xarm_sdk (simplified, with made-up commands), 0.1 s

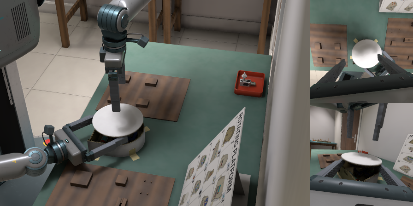R 578 -22 62, 31 95 0, 95 -31 0, 128. L 573 27 163, 0 0 -100, 56 -83 0, 128. Base. Camera 1410 -852 1093, -48 61 -63, 79 61 -2
right.set_servo_cartesian([577.8, -22.3, 62.4, 29.5, -89.9, -137.6])
right.set_gripper_position(850)
left.set_servo_cartesian([572.8, 27.2, 163.2, 179.7, 0.1, 34.1])
left.set_gripper_position(848)
base.move(0.0, 0.0, 0.0)

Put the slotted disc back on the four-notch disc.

right.set_servo_cartesian([563.0, -68.5, 64.1, 65.9, -89.8, -173.8])
left.set_servo_cartesian([553.0, 52.4, 175.5, 179.8, 0.2, 34.1])
left.set_gripper_position(850)
